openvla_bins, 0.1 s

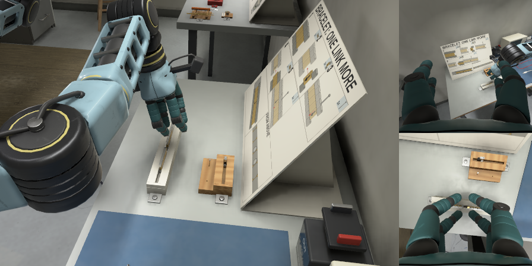R -51 -19 746, 26 77 58, 1 60 -80, 12, tips 19 -14 131, 19 13 131, -19 14 131, -19 -14 131. L -175 -399 748, 88 47 -9, -42 65 -64, 112, tips 19 66 131, 19 -66 131, -19 -66 131, -19 66 131. Base. Camera 527, 3 -80 -60

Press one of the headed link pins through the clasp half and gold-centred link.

127 127 128 130 122 114 28 128 128 128 128 128 128 128 128 128 128 128 128 128 128 128 128 128 128 255 128 128 128 128 128 128 128 128 128 128 128 128 128 128 128
